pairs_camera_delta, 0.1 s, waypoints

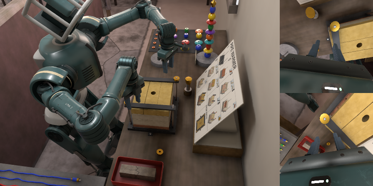R -27 44 1092, 9 73 68, 70 -53 48, 44. L 141 -125 1254, 10 73 67, -60 58 -55, 43. Base. Camera 955, -9 -73 -68

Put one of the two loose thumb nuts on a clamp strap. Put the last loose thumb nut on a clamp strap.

R: position x=+30 y=+25 z=-31 rotation rx=-1.9 ry=-16.6 rz=-15.3 grip=+1 | L: position x=-31 y=-24 z=+30 rotation rx=+0.0 ry=-0.6 rz=-0.3 grip=+4 | base forward=+0 left=+0 turn_left=+0.0
